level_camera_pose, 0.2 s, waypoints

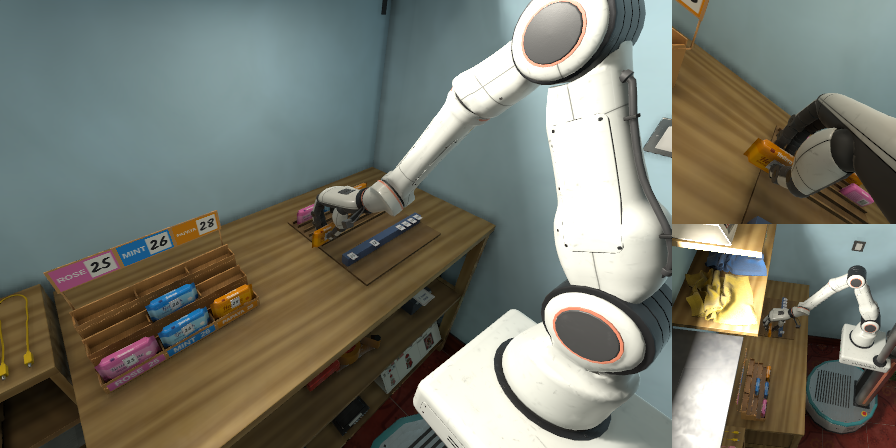R -9 568 750, -18 96 21, -66 -28 70, 19, tips 21 46 176, 33 86 178, 9 86 178, -14 59 81, -31 59 73. Base. Camera 1493, 2 59 81, 100 -4 0
R498642438482596521434472570019t500500500i500500500m500500500r500500500l500500500 B500500500

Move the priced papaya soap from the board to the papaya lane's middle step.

R485639427481596521434471570004t501509497i499496499m500496499r500502499
